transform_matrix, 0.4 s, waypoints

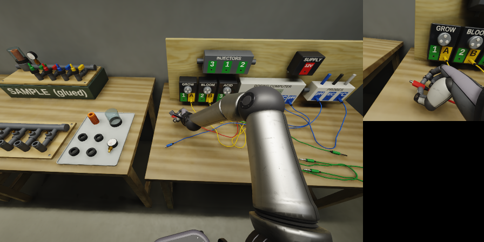R 653 -93 43, 39 56 -73, 83 -55 2, 2, tips 14 27 90, 16 46 92, 5 37 54, -8 36 47. Base. Head -12 48. Camera 129 -17 603, 66 -14 -74, -21 -98 0
matrix: 0.393 0.834 0.387 0.653 0.618 -0.551 0.560 -0.093 0.681 0.019 -0.732 0.043; gripper: 0.002; thumb: 0.014 0.027 0.090; index: 0.016 0.046 0.092; middle: 0.005 0.037 0.054; ring: -0.008 0.036 0.047
base: 0.000 0.000 0.000
head: -0.209 0.836

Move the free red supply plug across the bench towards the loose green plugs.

matrix: 0.122 0.842 0.525 0.566 0.717 -0.440 0.540 -0.119 0.686 0.311 -0.658 0.071; gripper: 0.000; thumb: 0.017 0.045 0.080; index: 0.019 0.030 0.080; middle: 0.005 0.037 0.053
